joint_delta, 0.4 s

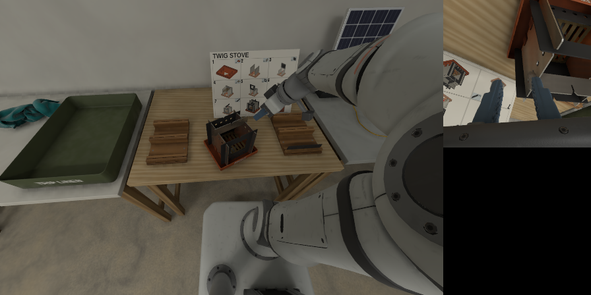R joints 15 -13 129 32 54 -79, 418 4 186, 32 36 -88, -74 67 0, 34. Torso joints 343. Base. Camera -4 150 564, 58 0 -81, 0 -100 0

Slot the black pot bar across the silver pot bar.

R506481532462412671500
